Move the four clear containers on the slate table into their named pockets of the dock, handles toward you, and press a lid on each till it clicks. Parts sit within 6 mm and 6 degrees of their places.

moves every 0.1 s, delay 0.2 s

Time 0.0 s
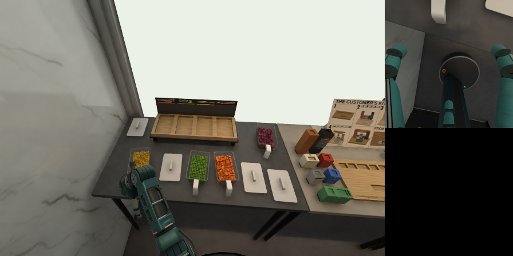C544 R443687333497600505595504470148t500416653i573542653m427542653e493643269

hold
R502500497t500506500i495497500m505497500
R504500493t500512500i490494500m510494500
R506500490t500511500i490494500m510494500
R506500489t500509500i491495500m509495500
R505500491t500506500i491495500m509495500
Rt500505500i491495500m509495500
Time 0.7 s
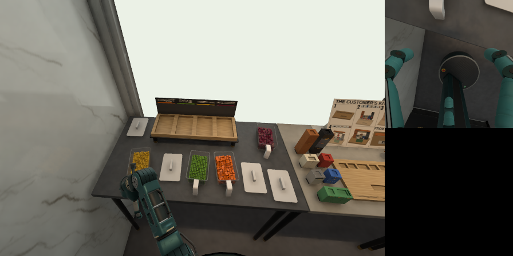C544 R444687330497600505595504470128t500428653i562536653m438536653e494644266

Rt500505500i491495500m509495500
Rt500507500i491495500m509495500
Rt500508500i491495500m509495500
Rt500508500i490494500m510494500
Rt500508500i491495500m509495500 B506500494
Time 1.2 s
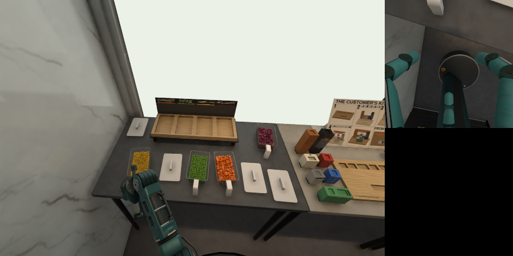C544 R445687329497600505595504470098t500439653i548528653m452528653e495645264

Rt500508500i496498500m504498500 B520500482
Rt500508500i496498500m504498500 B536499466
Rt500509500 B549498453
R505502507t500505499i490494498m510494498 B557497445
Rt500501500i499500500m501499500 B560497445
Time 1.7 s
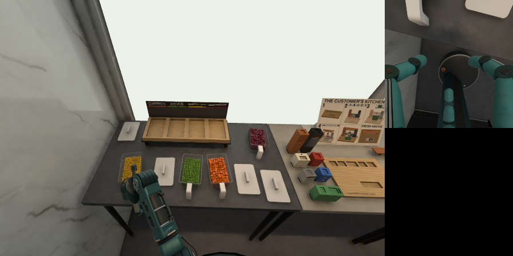C544 R446687330498600506595504470077t500451653i539523653m460523653e497645266

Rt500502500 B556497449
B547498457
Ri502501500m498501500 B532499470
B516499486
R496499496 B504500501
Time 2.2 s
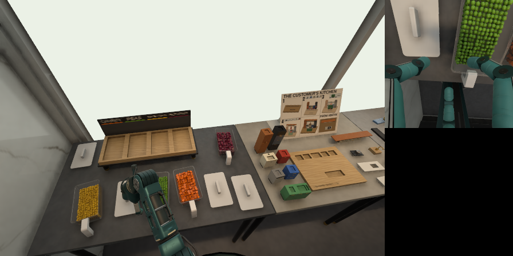C545 R445687328497600505595504470072t500455653i538522653m462522653e494645263

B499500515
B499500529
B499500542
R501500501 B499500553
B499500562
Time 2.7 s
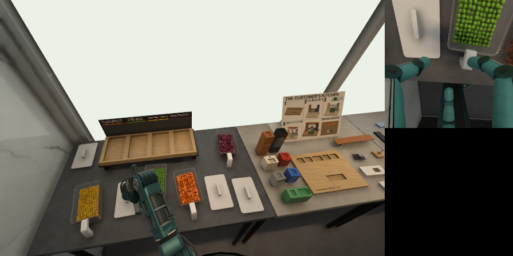C544 R445687329497600505595504470072t500456653i539522653m462522653e496645266

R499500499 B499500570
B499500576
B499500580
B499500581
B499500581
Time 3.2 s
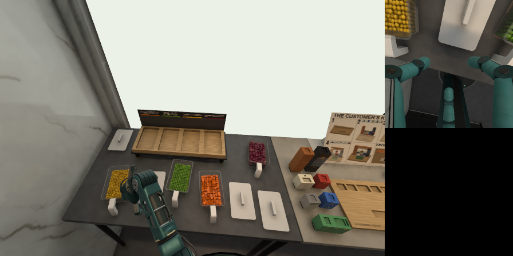C544 R445687329497600505595504470072t500456653i539522653m462522653e495645265

B499500578
B499500572
B499500565
B500499556
B500499545
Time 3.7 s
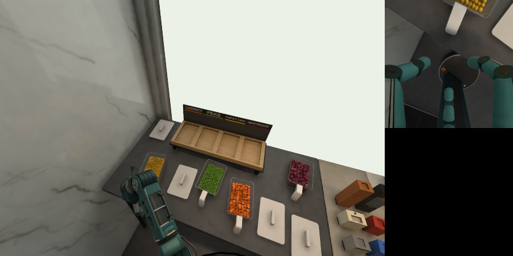C544 R445687329497600505595504470072t500456653i539522653m462522653e495645264

R501500501 B500499533
B500499520
hold
R501500500
hold
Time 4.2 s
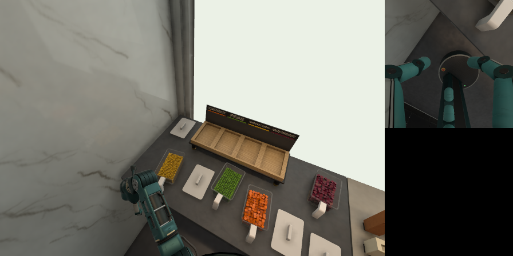C544 R445687329497600505595504470072t500456653i539522653m462522653e495645265

R501500500
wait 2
B500500500
R500503500
R500510500e500509500
R500518500e500518500
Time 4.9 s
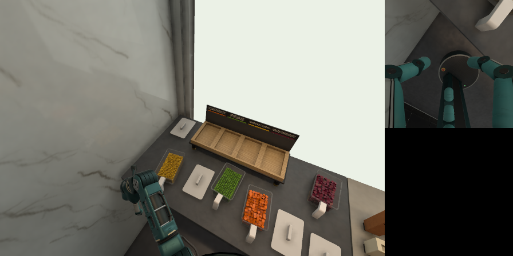C544 R445687329497600505595504470072t500456653i539522653m462522653e495645265

R500525500e500524500
R500527500e500523499
R500524500e500522499
R500521500e500521500
R500520500e500521500
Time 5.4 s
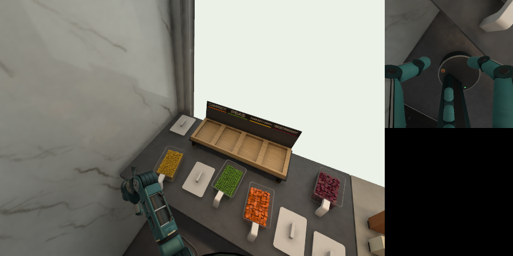C544 R445689329497600505595504470072t500456653i539522653m462522653e495645264

R500520500e500521500
R500515500e500521501
R500507500e499514501
hold
hold
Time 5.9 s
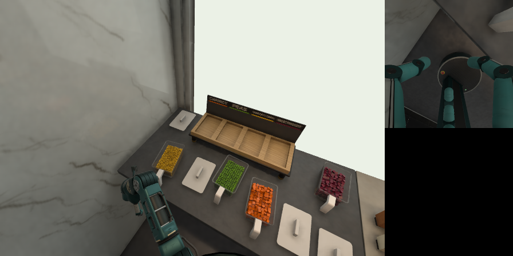C544 R445688329497600505595504470072t500456653i539522653m462522653e495645264

hold
hold
R510500498498501502500
R522498495497501504500
R539495491496502507500
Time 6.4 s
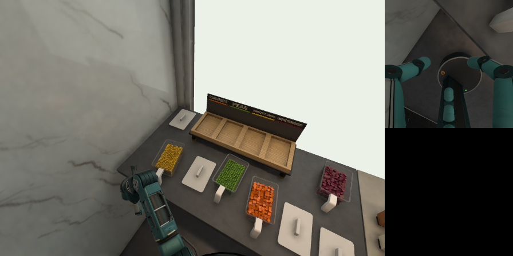C544 R445687329497600505595504470072t500456653i539522653m462522653e496645264

R553493486495503510500
R565491482496504512500
R570490479499506512500
R571490478503508510500
R570490477505509507500
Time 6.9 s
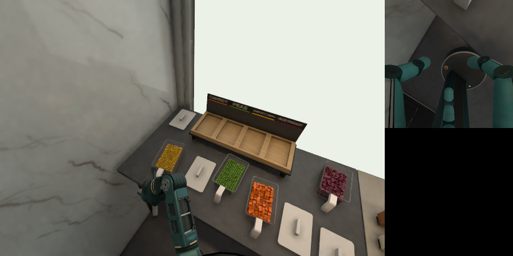C544 R469683322481598499592518464072t500456653i539522653m462522653e507649252

R570489476508511504500
R570488476511513501500
R569488475513515498500
R569488474513517494500
R568489474514518490500
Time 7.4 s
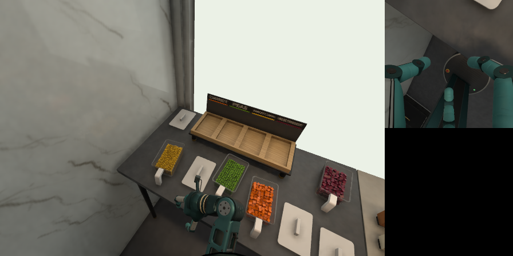C544 R505677311472594519581534451072t500456653i539522653m462522653e505649236

R568489474514519487500
R567490474514519484500
R566492475513518483500
R559498479511516483500
R550504485508513485500
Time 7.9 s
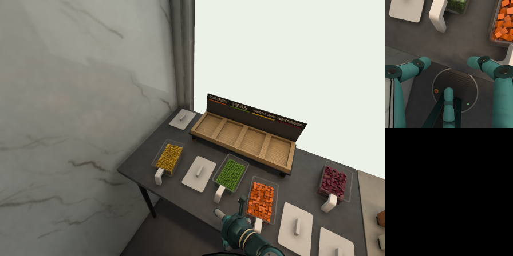C544 R540671299500588548569535437072t500456653i539522653m462522653e495648236

R536510493505509489500
R523511499503505494500
R511508501501502497500
R504503500
hold
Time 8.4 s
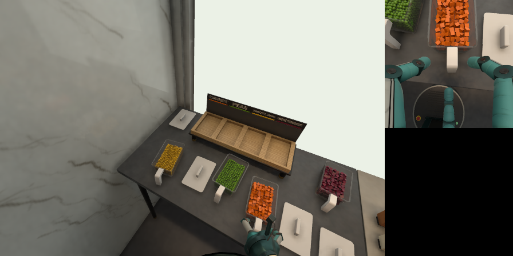C544 R560673294523579556564531430072t500456653i539522653m462522653e494648239

hold
R501505502
R502510505500501500500
R504515507
R504517508t500503500i497499500m503498500
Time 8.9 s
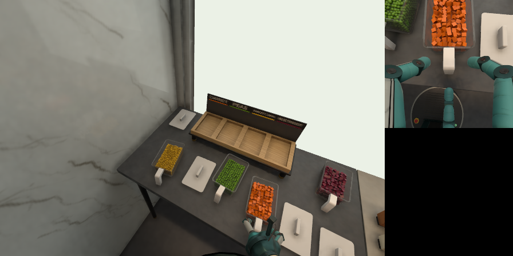C544 R561676295525579556564531429072t500456653i539522653m462522653e495648239

R505518509t500505500i496497500m505497500
R504517509t500505500
R503515507t500506500i495497500m505497500
R502512505t500506500i495497500m505497500
R502507503t500506500i495497500m505497500
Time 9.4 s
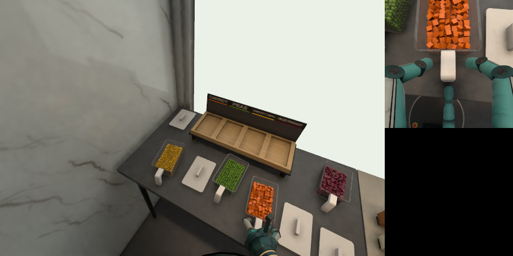C544 R563684299525579556563531429063t500460653i535520653m466520653e496649238

Rt500506500i495497500m505497500
Rt500506500i495497500m500500499
Rt500506500i495497500m499500500
R500500501t500506500i495497500
Rt500506500i495497500
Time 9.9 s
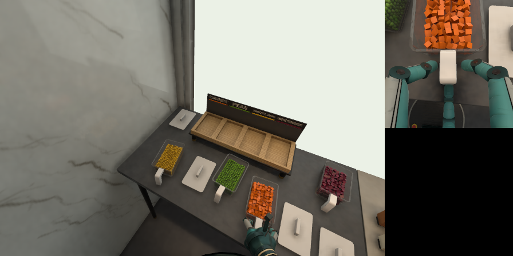C544 R564687300525579556563531429047t500471653i527516653m469518652e497649238

Rt500506500i495497500
Rt500506500i495497500
Rt500506500i495497500
Rt500506500i495497500
Rt500500499i495497500
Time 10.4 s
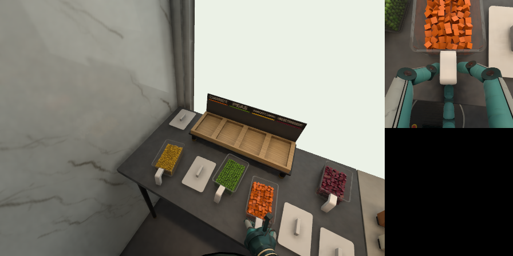C544 R564686300525579556563531429036t500480653i520511653m469518653e497649238

Rt500499499i495497500
Ri495497500
Rt500504499i496498498m504498499
Rt500511496i489494493m513493496
Rt500516493i483490489m519488493
Rt500516493i482489489m520488492
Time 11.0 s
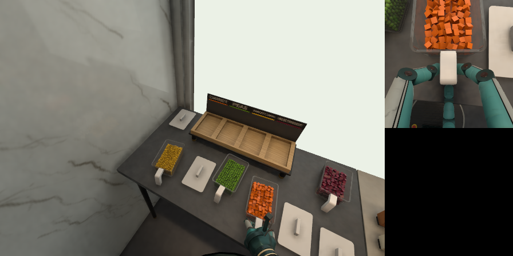C544 R564687300525579556563531429031t500481652i515508653m469518652e497649238

Rt500516492i480488487m523486490
Rt500517491i478487485m525485489
Rt500518491m526485489
Rt500517491m525485489
Rm525485489
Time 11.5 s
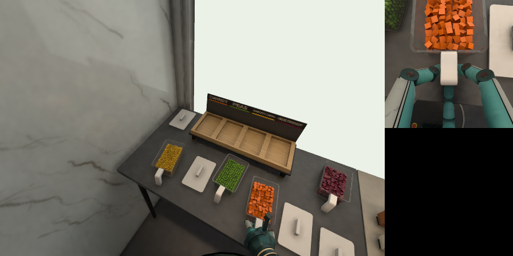C544 R564687300524580555563530429028t500484652i513508652m470517652e497649238

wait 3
R500498500
R500497500
hold
R500497500
hold
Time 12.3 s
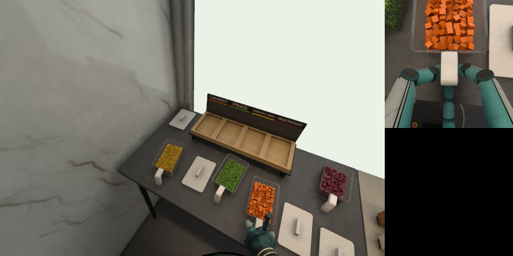C544 R564687300524580555563530428028t500484651i513508652m470517652e497649238

hold
R500489499
R499477501i478489485m525485489
R498461509502502499500i478489485m525485489
R495450518502503499500i478489485m525485489
R490444532503503499500i477489485m525485489
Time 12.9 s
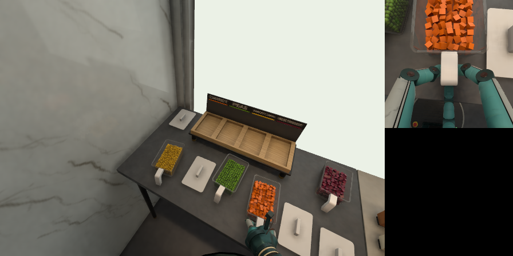C544 R564682300524580555563530428028t500484652i513508652m470517652e498649238

R484446543504502498500i478489485m525485489
R477455553504499498500i478489485m525485489
R472465558504495499500i478489485m525485489
R469475562503494500500i478489485m525484488
R468482564502495500500i478489485m525485489
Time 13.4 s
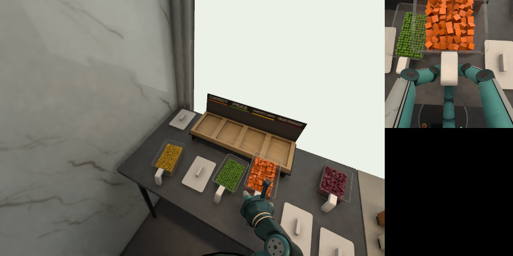C544 R556656321527579555561530427027t500484651i513507652m470517652e509650242

R466488566501496499500t499516492i478490485m525484488
R466491566t499516492i478490485m524485489
R465494565502499499500t499516492i478490485m524485489
R465495564502501500500t499516492i477490485m525484489
R464496564502503499500t499516492i477490486m525484489
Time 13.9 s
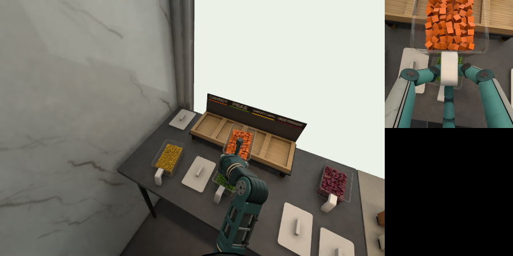C544 R540649351522580556566530431027t500484651i513508652m470517652e516647258

R464497565503505499500t499516492i477490485m524484489
R464500564503506499500t499516492i477490486m525484489
R465503561502506499500t499516492i477490486m525484489
R469508553502505498500i477490485m525484488
R475513543502504498500t499516491i477490485m525484488
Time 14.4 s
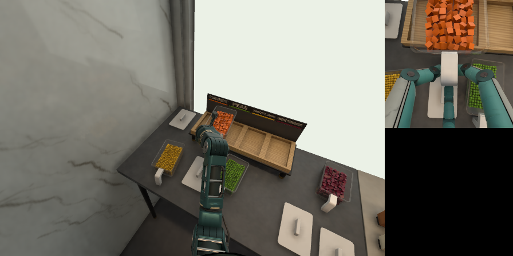C544 R522648384525580554561530427027t500484651i513508652m470517652e512639282

R485515529503503498500t499516492i477490485m525484489
R494513516t499516492i477490485m524484489
R500508506t499516492i477490485m525484489
Rt499516492i477491485m524484489
Rt499516492i477491485m524484489
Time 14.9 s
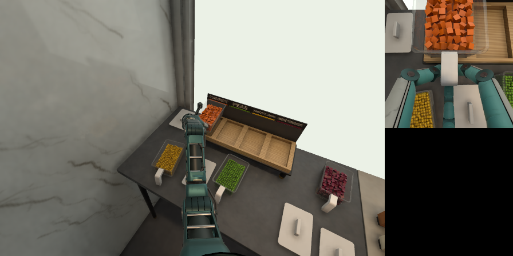C545 R510655404529580552556530423027t500484652i513508652m470517652e506629296

Rt499516492i477491485m524484489
Rt499516492i477491485m524484489
R501499499503500499500t499516492i477491485m524484489
R501500499502500499500t499516492i477491485m524484489
R501503500501500499500t499516492i477491485m524484489
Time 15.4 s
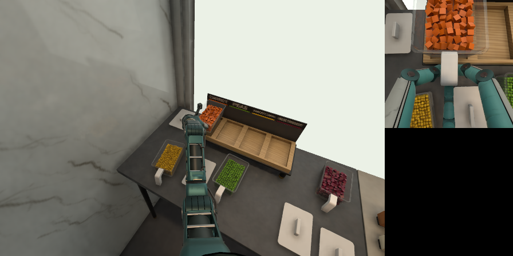C544 R510656404529580553557530423027t500484652i513508652m470517652e506630296

R501505502500500499500t499516492i477491485m524484489
R502506503499499499500t499516491i477491485m525484488
R502506502t499516492i477491485m524484489
R501506501t499516492i477491485m524484489
R500506499501500500500t499515492i477491485m524484489
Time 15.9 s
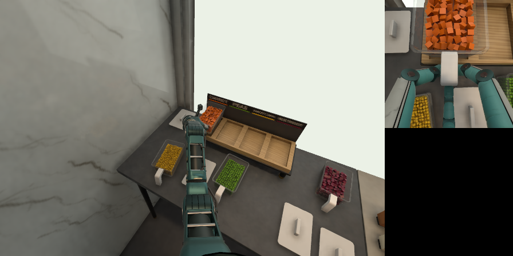C544 R511659405529581551557528423027t500484652i513508652m470517652e506628297

R500506499t499515492i477491485m524484489
R500506499500500500500t499515492i477492485m524484489
R500507499t499516492i477492486m524484489
R499507500500500500500t499515492i477492486m524484489
R499507499t499515492i477492486m524484489
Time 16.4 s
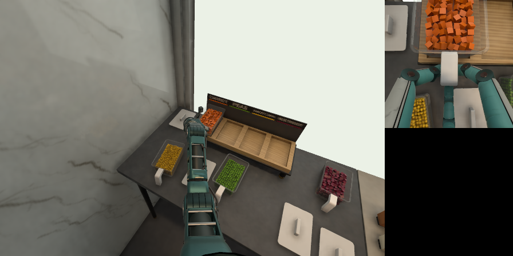C544 R511663406528582549557527422027t500484652i513508652m470517652e507628298

R500504499t499515492i477492486m526483488
Rt499515492i477492485m525484488
Rt499515493i477492486m525484488
Rt499515492i477492486m525484488
Rt499515492i479493487m524484488
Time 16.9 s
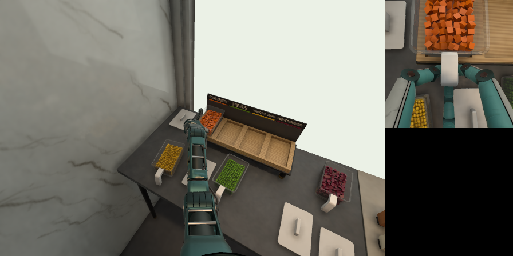C544 R511666406527583549557527422025t500485651i513507652m472516651e507628298

R500501500499500500500t499507496i489496494m513492495
Rt500499500i501500500m501500500
Rt500498500i501501500m499501500
Rt500498500i501501500m498501500
Rt500499500i501501500m498501501
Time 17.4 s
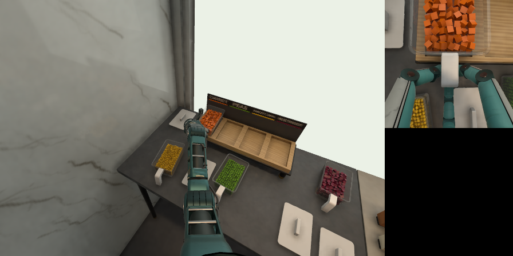C544 R511666406527584548556526422025t500484651i512507651m472516651e507627299

Rt500498500i501501499m497502500
Rt500488501i512507500m491505501
Rt500482501i520512500m486508501
Rt500481501i523513500m487508501
Rt500488500i512507500m492504500
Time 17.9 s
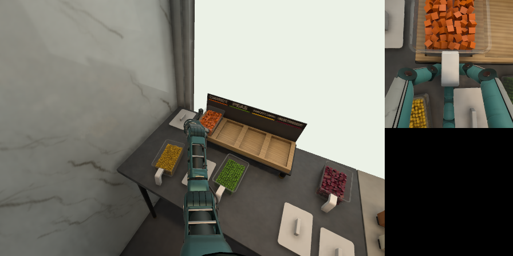C544 R511666406527583548557526422042t500475652i520512652m466520652e507628298

Ri504502500m498501500
Rm502499500
R499496498m503498500
R497489494m504498500
R493480488499499498500t500493500i505503500m497501500
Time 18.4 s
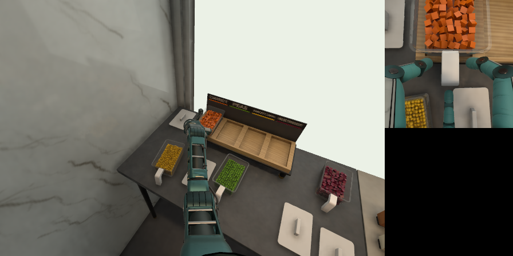C544 R511666406527583548557526422071t500460652i536521652m457525652e507628298

R488473481498496495500m498501500
R483475478496490488500m499501500
R479486477492483480500m502499500
R478495480489477474500
R478501481488474472500
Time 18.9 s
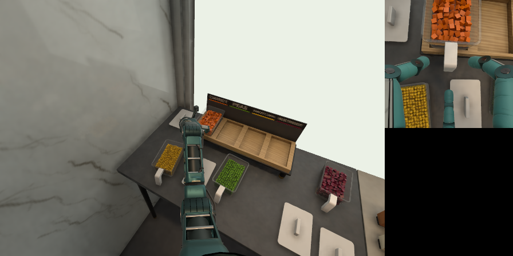C544 R505656398532581548567517427079t500453652i540523652m457525652e503631294

R480503482489472472500
R481504483489472473500
R481504484489471473500
R482505484490471473500
R482506485490470474500
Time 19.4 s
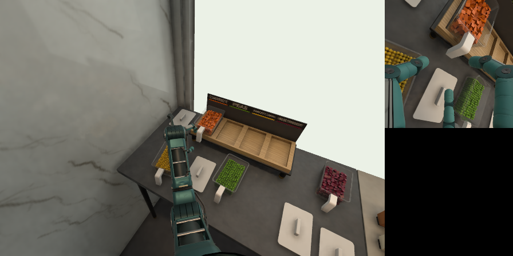C544 R496656389546572552588471462078t500453652i541523652m458524652e498632292

R482506485491470475500
R483504485491470475500
R484504485491470475500
R484505485491469474500
R483505486492469475500
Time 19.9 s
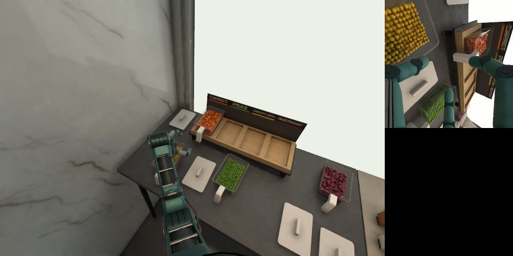C544 R486658380544559568566427520078t500453652i541524652m458524652e492635286

R483505485492469475500
R484504485492470475500
R484504485492470475500
R484504485492471475500
R485504484493471475500
